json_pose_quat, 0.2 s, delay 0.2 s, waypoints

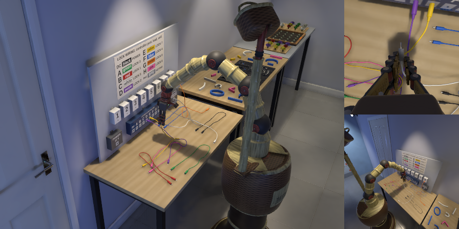R 663 169 141, 12 5 -99, 45 -90 0, 11. Base. Camera -832 1452 1453, 62 -57 -54, -67 -74 1
{"arm": {"position": [0.663, 0.169, 0.141], "rotation": [0.012, -0.971, -0.228, -0.063], "gripper": 0.011}, "base": [0.000, 0.000, 0.000]}

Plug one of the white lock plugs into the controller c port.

{"arm": {"position": [0.725, 0.212, 0.111], "rotation": [0.008, -0.986, -0.147, -0.073], "gripper": 0.000}}
